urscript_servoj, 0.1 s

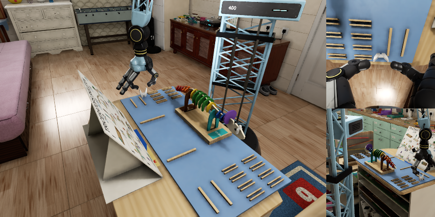R joints 38 60 -8 110 37 12 -43, 474 -402 855, 1 0 -100, 82 -57 0, 49, tips 0 -37 159, 30 125 156, 0 35 161, -30 125 157. Torso joints 727. Base. Camera 1263 129 1348, -74 -38 -56, -46 89 -1
servoj([0.6624, 1.0545, -0.1312, 1.9212, 0.6374, 0.2057, -0.7501])
rq_move(173)
set_thumb([0.000, -0.037, 0.159])
set_index([0.030, 0.125, 0.156])
set_middle([0.000, 0.035, 0.161])
set_ring([-0.030, 0.125, 0.157])
set_torso([0.727])
set_base([0.000, 0.000, 0.0000])

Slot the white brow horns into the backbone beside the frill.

servoj([0.6561, 1.0587, -0.1359, 1.9193, 0.6366, 0.2053, -0.7475])
rq_move(172)
set_base([0.000, 0.000, 0.0002])
